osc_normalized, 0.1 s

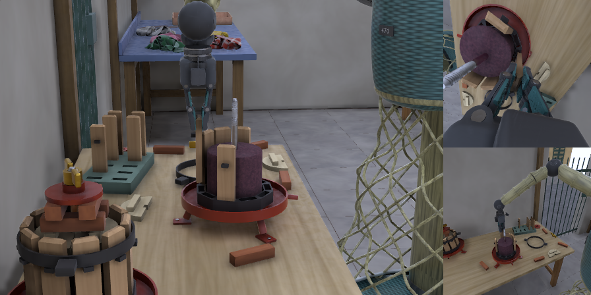R 808 80 978, 0 0 -100, 92 -39 0, 13. Base. Camera 1421 1436 1363, -42 -86 -29, -90 44 0

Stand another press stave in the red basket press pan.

[-0.010, 0.018, -0.038, 0.000, 0.000, 0.000, 0.99, 0.000, 0.000, 0.000]
